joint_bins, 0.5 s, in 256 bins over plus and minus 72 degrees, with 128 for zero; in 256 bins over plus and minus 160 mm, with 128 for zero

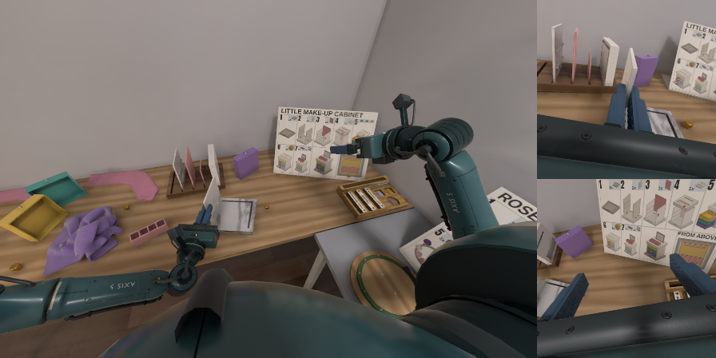R joints 4 44 20 132 -133 81 14, 463 -361 302, 82 7 -56, 8 -100 -1, 110. L joints 56 36 -111 104 -54 -70 -60, 495 79 119, 95 -30 -1, -30 -95 -1, 5. Torso joints 454. Base. Head -15 44. Camera 109 -21 586, 69 -19 -69, -26 -97 0

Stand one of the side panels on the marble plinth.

128 128 128 128 128 128 128 255 128 128 128 128 128 128 128 46 128 128 128 128 128 128
